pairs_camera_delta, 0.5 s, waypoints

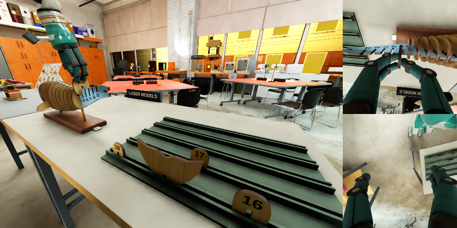R 368 -194 -253, 0 94 34, -75 -22 62, 126, tips 0 -75 146, 12 74 147, -12 74 147. L -320 -128 438, 14 89 43, -86 -11 50, 0, tips 0 8 145, 12 -9 146, -12 -9 146. Base. Head 41 20. Camera 1064, 0 -94 -34

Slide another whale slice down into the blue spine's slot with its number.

L: position x=+0 y=+18 z=+7 thumb thumb_x=+0 thumb_y=-24 thumb_z=-14 index index_x=+0 index_y=+19 index_z=-10 middle middle_x=+0 middle_y=+19 middle_z=-10 | base forward=+0 left=+0 turn_left=+0.0 | head pan=-0.1 tilt=+0.0
